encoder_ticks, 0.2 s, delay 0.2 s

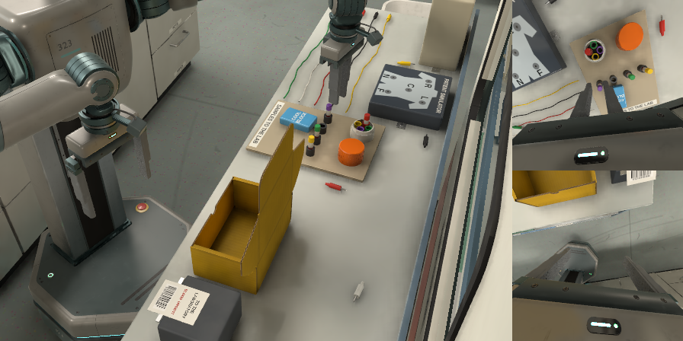R joints 108 48 -87 123 -71 97 -103, 475 -216 158, 0 0 -100, 0 -100 0, 128. L joints 100 59 -89 102 96 -98 48, 584 386 102, 1 1 -100, 8 -100 -1, 27. Torso joints 633. Base. Camera 1192 -646 956, -47 55 -69, 76 65 0
3278,2590,1059,3450,1245,3149,877,128,3181,2720,1040,3212,3142,932,2594,27,633,0,0,2048

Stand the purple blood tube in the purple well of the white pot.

3274,2591,1056,3452,1239,3146,878,128,3178,2742,1037,3259,3150,940,2621,30,637,0,0,2048
